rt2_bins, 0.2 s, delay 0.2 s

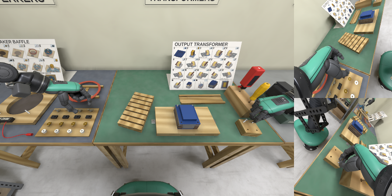R 400 -526 66, 1 0 -100, 0 100 0, 1, tips 15 39 125, 24 55 125, 6 54 125, -9 41 64, -21 40 58. L 402 264 165, -12 -12 -99, -71 70 1, 26, tips 15 -18 125, 15 -75 126, 6 -43 74, -10 -40 66, -22 -39 60. Base. Head 0 42. Camera 121 0 516, 68 0 -73, 0 -100 0

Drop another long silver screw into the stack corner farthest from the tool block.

0 128 128 130 128 128 128 255 128 128 128 128 128 128 128 128 128 128 128 128 128 128 128 128 128 128 128 128 128 186 128 128 128 128 128 128 128 128 128 128 128 128 128 128 128 128 128 128 128 128
